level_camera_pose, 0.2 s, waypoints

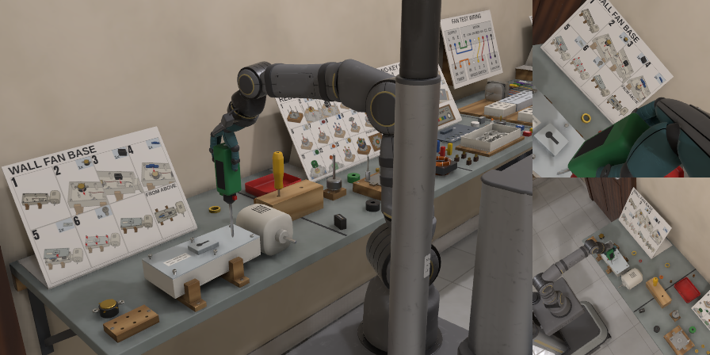R -107 427 1195, 1 100 -3, -68 3 73, 36, tips 12 15 104, 17 63 105, 4 64 106. Base. Camera 703, -2 36 93, 100 5 0
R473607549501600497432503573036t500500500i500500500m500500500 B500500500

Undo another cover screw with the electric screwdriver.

R483608557502600498432503573021t503533489i500478494m500489497
